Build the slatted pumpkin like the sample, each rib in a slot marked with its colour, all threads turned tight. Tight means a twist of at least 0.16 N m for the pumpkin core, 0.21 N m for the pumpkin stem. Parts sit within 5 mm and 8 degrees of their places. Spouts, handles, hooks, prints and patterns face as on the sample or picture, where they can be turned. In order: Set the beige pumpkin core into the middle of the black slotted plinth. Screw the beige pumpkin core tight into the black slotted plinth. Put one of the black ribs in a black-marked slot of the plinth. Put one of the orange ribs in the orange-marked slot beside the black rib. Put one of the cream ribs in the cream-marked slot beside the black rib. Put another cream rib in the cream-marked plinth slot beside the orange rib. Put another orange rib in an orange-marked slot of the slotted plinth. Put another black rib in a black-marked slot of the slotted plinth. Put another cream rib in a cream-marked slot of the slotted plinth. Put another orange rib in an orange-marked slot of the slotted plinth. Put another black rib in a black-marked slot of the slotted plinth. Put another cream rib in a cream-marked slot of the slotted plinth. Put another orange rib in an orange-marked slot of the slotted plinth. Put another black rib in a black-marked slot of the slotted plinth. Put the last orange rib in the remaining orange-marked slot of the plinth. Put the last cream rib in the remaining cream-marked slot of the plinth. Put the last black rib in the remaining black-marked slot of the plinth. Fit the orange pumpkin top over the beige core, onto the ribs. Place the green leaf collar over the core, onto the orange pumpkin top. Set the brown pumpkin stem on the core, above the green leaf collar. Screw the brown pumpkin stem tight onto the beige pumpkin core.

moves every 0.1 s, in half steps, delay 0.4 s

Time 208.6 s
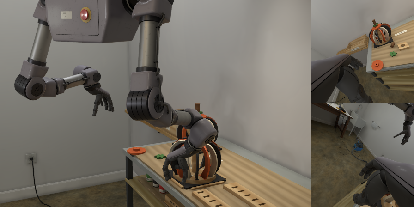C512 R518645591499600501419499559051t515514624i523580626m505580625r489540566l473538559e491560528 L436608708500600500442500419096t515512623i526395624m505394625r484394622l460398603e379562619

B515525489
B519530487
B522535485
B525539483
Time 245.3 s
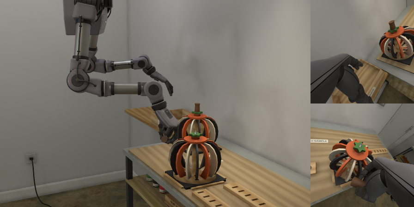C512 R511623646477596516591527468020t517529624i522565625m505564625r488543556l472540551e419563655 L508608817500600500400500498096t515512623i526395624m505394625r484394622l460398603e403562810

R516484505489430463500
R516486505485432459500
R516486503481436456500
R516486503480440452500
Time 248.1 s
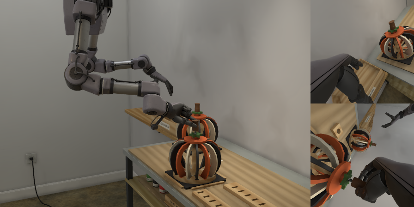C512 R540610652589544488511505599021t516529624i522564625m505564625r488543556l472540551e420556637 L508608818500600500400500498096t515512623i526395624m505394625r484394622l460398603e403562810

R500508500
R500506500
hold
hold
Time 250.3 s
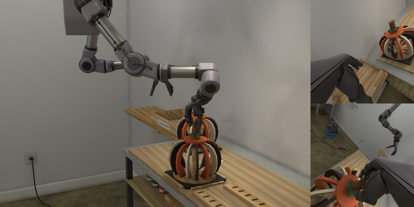C512 R541610651508600505442501581034t515522624i523571625m505571625r489540565l473538558e482544656 L508608817500600500400500498096t515512623i526395624m505394625r484394622l460398603e403562810

Rt500503500i500501500m500501500
R500500500t500501500i500499500m500499499
Rt501505499i500497499m500497499r500500499l500500499
R500500500500506500500t501508498i499494499m500493498r500500497l500500497
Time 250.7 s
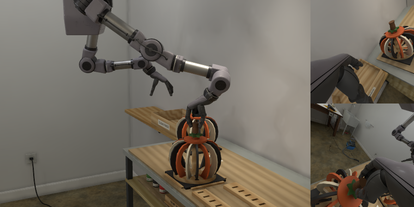C512 R542610651500600501418500557024t515527624i522567625m505566625r489540566l473538559e497531665 L508608817500600500400500498096t515512623i526395624m505394625r484394622l460398603e403562810

R500500500500522500500t501510497i499493498
R500498500500542500500t501511497m500493497r500500497
R500498500502566500500m500494498r500500497l500500498
R500498502502586500500l500500498
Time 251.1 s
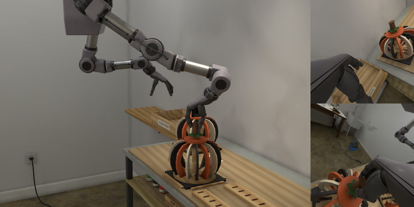C512 R542610651500600500416500554023t515528624i522566626m505565625r489540566l473538559e497531666 L508608817500600500400500498096t515512623i526395624m505394625r484394622l460398603e403562810

R500498502502602500500r500500497l500500498
R500498502502612500500r500501497l500501498
R500498500504614498500
R500498500502618498500r500501498l500501498
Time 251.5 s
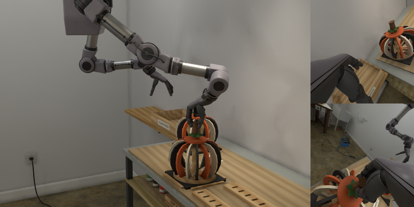C512 R542610652500600500434500575021t515528624i522565625m505564625r489540562l473538556e491537661 L508608818500600500400500498096t515512623i526395624m505394625r484394622l460398603e403562810

R500498500502618498500
R502498500502616496500r500501498l500501498
R502498500500616496500
R502500502500616498500
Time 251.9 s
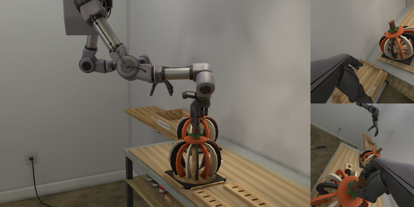C512 R542610652499600500503500600021t514528624i522565625m505564625r488541558l473538554e469550649 L508608817500600500400500498096t515512623i526395624m505394625r484394622l460398603e403562810

R502500502500618498500
R502500502498618498500
R502500502496616498500
R502498502496616500500
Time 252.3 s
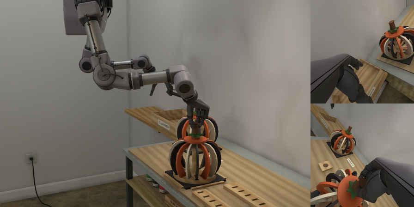C512 R542610652500600501575500567021t514528624i522565625m505564625r488542556l472539551e446558646 L508608817500600500400500498096t515512623i526395624m505394625r484394622l460398603e403562810

R502498502498616500500
R504500502498616500500
R502500500496618500500
R502498500496616502500
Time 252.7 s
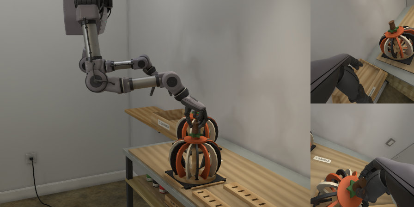C512 R542610652501600501600499490021t514528624i522565625m505564625r488542556l472540551e437565664 L508608817500600500400500498096t515512623i526395624m505394625r484394622l460398603e403562810

R502498500498616502500
R502498500498614502500
R502498500498614502500
R502498500498616502500
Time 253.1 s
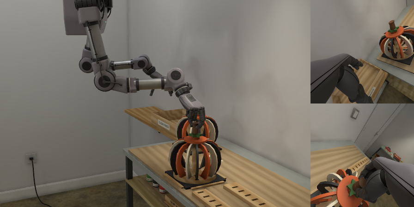C512 R542610652501600500560500420021t514528624i522565625m505564625r488542556l472540551e445565681 L508608817500600500400500498096t515512623i526395624m505394625r484394622l460398603e403562810

R502498500500616502500
R502498500500614502500
R502498500502606502500
R502498500502594502500t503511498m500494498r500501500l500501499
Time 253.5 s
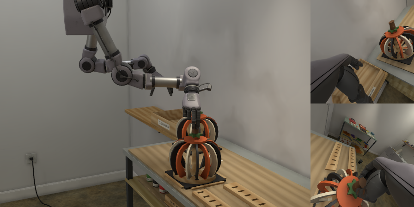C512 R542611652501600500483500401021t514528624i522565625m505564625r488542556l472540551e465558686 L508608818500600500400500498096t515512623i526395624m505394625r484394622l460398603e403562810

R502500500502572500500
R502500500500550500500
R500500498500526500500
hold
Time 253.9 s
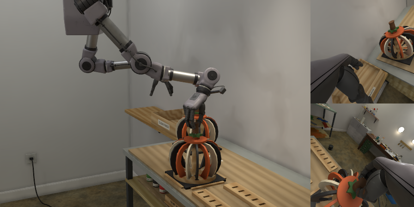C512 R542611652500600499418500442021t514529624i522565625m505564625r488542556l472540551e485545682 L508608817500600500400500498096t515512623i526395624m505394625r484394622l460398603e403562810

R502500500502500500500
R502500500
R502500500500494500500t502507498i500496499m500496498
R500502500500478500500t500501500i500499500m500499500
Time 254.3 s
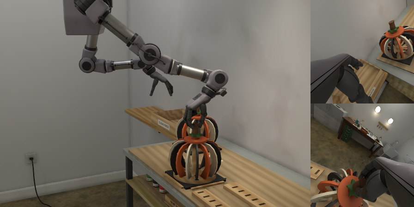C512 R542611652500600499403500477021t514529624i522565625m505564626r488543556l472541550e494537678 L508608817500600500400500498096t515512623i526395624m505394625r484394622l460398603e403562810

R500502500500456502500t500499500i500501500m500501500
R500502500500432502500
R500500502500414502500t500499500i500501500m500501500
R498500504500398500500t500499500i500501500
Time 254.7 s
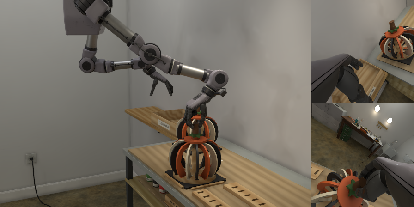C512 R542611652500600500403500476021t515529624i522565625m505564626r488543556l472541550e494537678 L508608817500600500400500498096t515512623i526395624m505394625r484394622l460398603e403562810

R498500502498388500500t500496500i500504500m500503500
R498500502498384500500t500496500i500504500m500506499r500498504l500498503
R500500500498382500500m500505499r500499505l500499504
R500500500498382500500i500501500m500502500r500499505l500499504
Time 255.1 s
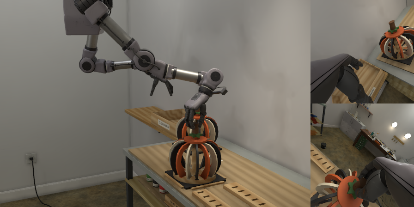C512 R542611651499600500421499439024t515527624i522567625m505566626r488543556l472541550e485545682 L508608817500600500400500498096t515512623i526395624m505394625r484394622l460398603e403562810

R500502500498382498500r500499506l500499505
R500502502500384498500l500499504
R500500500500384498500r500499504l500499504
R500500500500384498500
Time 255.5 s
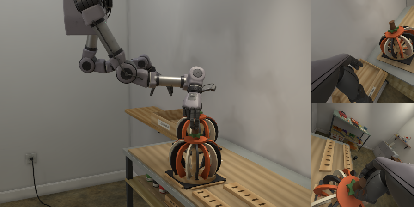C512 R542611652499600499488499401033t515523625i523571625m505571625r488541559l473539553e464559686 L508608818500600500400500498096t515512623i526395624m505394625r484394622l460398603e403562810

R500500500500384498500
R500500500502382500500
R500498498502382500500
R500498498502386498500
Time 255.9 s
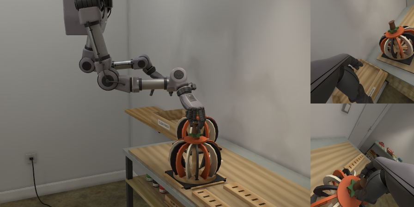C512 R542611652500600499565499424033t515523624i523571625m505571626r489540565l473538558e445565681 L508608818500600500400500498096t515512623i526395624m505394625r484394622l460398603e403562810

R500498498504384498500
R502498498504384500500
R504498498504382500500
R502498500504382500500
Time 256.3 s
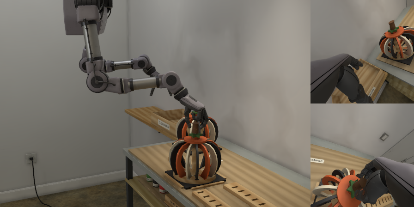C512 R542611652500600499600500494033t515523624i523571625m505571626r489540566l473538559e437565664 L508608817500600500400500498096t515512623i526395624m505394625r484394622l460398603e403562810

R500498500504384500500
R502496500502384502500
R502498502502384502500
R502498502500384502500
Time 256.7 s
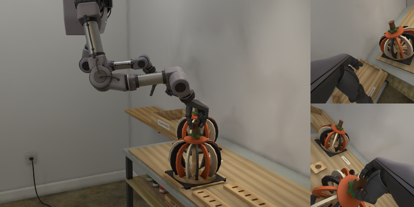C512 R542611652501600499573500569033t515523624i523571625m505571626r489540566l473538559e446559646 L508608817500600500400500498096t515512623i526395624m505394625r484394622l460398603e403562810

R502498502500386502500t500503500i500498500m500497500
R502496502500394502500t500506500i500495500m500494500
R502494502500408504500
R500496500498428502500t500505500i500495500m500494500
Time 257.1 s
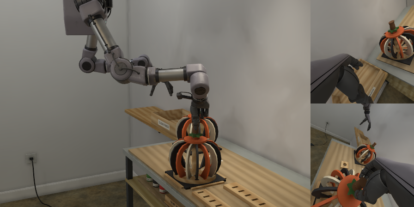C512 R542611651501600500501500600033t515523624i523571625m505571626r489540566l473538559e469550649 L508608817500600500400500498096t515512623i526395624m505394625r484394622l460398603e403562810

R500498500498448502500t500505500i500499500m500497500
R498500500498474502500t500503499i500497499m500498499
Rt501507498i500496499m500496498r500500498l500500499
Rr500500497l500500497
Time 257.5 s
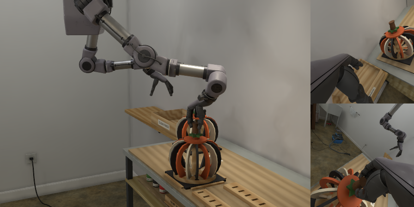C512 R542611651500600501433500575025t515527625i522567625m505566626r489540566l473538559e491536661 L508608817500600500400500498096t515512623i526395624m505394625r484394622l460398603e403562810

Rt501508498i500495499m500495498
Rr500500497
Rr500500497l500500498
R500498498500512500500l500500498
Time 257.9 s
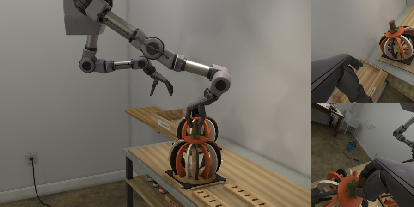C512 R542611651500600500418500557022t515529624i522567625m505565626r489540565l473538559e497530665 L508608818500600500400500498096t515512623i526395624m505394625r484394622l460398603e403562810

R500498500500530500500r500500497l500500498
R498498500500554500500l500501498
R498496502502576500500t502509498m500495498r500501497l500501498
R498498500502594500500t502511497i500495499m500495498l500501498
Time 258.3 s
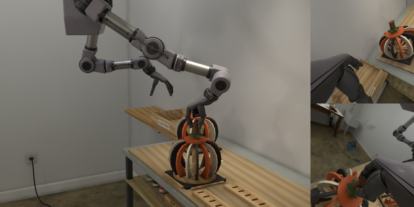C512 R542611652500600500418500558022t515529624i522566625m505565626r489540561l473538555e498530665 L508608818500600500400500498096t515512623i526395624m505394625r484394622l460398603e403562810

R498498500502608500500t502512497i500494499m500495498r500501498l500501498
R498498500502614500500r500501499
R498498500502616498500r500501499l500501499
R500498502502616498500r500501499
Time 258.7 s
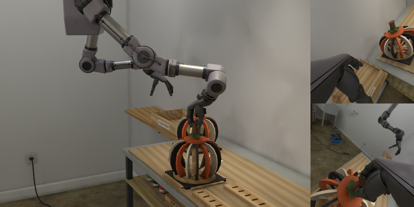C512 R542610652500600500449500586021t514529624i522566625m505564625r488541558l473539553e488539659 L508608817500600500400500498096t515512623i526395624m505394625r484394622l460398603e403562810

R500498502502620496500
R500500500502618496500
R500500502502616496500
R502498502500616498500
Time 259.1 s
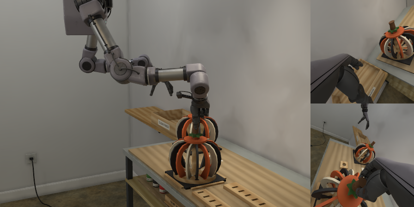C512 R542610651500600500525500597021t514529624i522566626m505564625r488542556l472540551e466552648 L508608817500600500400500498096t515512623i526395624m505394625r484394622l460398603e403562810

R500500504500616498500
R502500504498616498500
R502500504498618498500
R504500504498618500500
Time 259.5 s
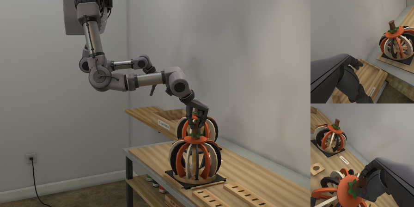C512 R542611651501600501588499548021t514529624i522566626m505564625r488543556l472540551e443560648 L508608817500600500400500498096t515512623i526395624m505394625r484394622l460398603e403562810

R504498502498616500500
R504498502498616500500t504512497
R504498502498616500500
R504498502498616500500
